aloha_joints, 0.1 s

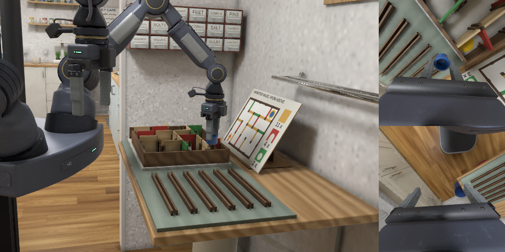R joints -14 -3 -4 118 -21 70 18, 321 -230 1124, 0 0 -100, 0 100 0, 110. L joints 7 39 -19 91 -9 44 -33, 483 374 927, 0 0 -100, 29 96 -1, 38. Torso joints 586. Base. Camera 676 -943 1265, -20 95 -22, 98 22 4
[0.128, 0.683, -0.337, 1.588, -0.158, 0.775, -0.570, 0.35, -0.244, -0.060, -0.067, 2.060, -0.370, 1.230, 0.317, 1.00, 0.586, 0.000, 0.000, 0.000]

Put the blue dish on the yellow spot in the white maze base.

[0.262, 0.695, -0.316, 1.485, -0.145, 0.824, -0.698, 0.31, -0.244, -0.060, -0.067, 2.060, -0.371, 1.230, 0.318, 1.00, 0.586, 0.000, 0.000, 0.000]
